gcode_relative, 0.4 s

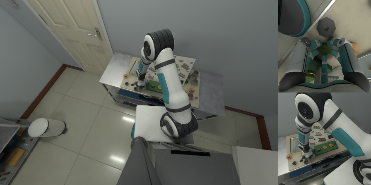R 469 200 27, 0 0 -100, 93 -36 0, 36, tips 0 -26 146, 24 -8 146, 16 21 146, -16 21 147, -25 -8 146. Base. Camera 2 192 919, 40 2 -92, 6 -100 0

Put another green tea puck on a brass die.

G91 G1 X-1.5 Y-2.3 Z56.6 A0.3 B0.1 C2.2 S21.4
